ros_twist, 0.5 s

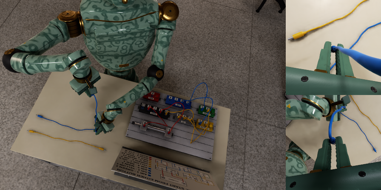R 410 -199 1233, 11 7 -99, 55 -84 0, 10. L 487 -220 897, 21 -53 -82, -93 -37 0, 10. Base. Camera 831 -144 2083, -39 17 -90, 23 97 9

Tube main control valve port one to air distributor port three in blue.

right_twist: {linear: {x: 0.000, y: 0.066, z: -0.077}, angular: {x: 0.12, y: -0.15, z: 0.19}}
right_gripper: {position: 0.000}
left_twist: {linear: {x: -0.018, y: 0.110, z: 0.163}, angular: {x: 0.00, y: -0.01, z: -0.20}}
left_gripper: {position: 0.001}
cmd_vel: {linear: {x: 0.000, y: 0.000}, angular: {z: 0.000}}
